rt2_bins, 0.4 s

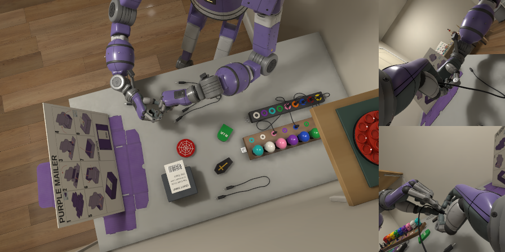R 500 6 119, -23 95 -21, 90 29 33, 10, tips 18 29 106, 18 65 108, 7 43 72, -10 40 65. L 492 3 139, 46 -25 -85, -31 85 -42, 0, tips 15 -36 124, 16 -56 125, 6 -45 63, -10 -42 56. Base. Camera 746 213 1181, -22 -9 -97, -40 92 1

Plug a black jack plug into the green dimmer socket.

0 132 121 125 128 128 128 228 128 128 128 128 128 128 128 128 129 128 128 129 128 128 128 128 128 128 255 128 128 128 128 128 128 128 128 128 128 128 128 128 128 128
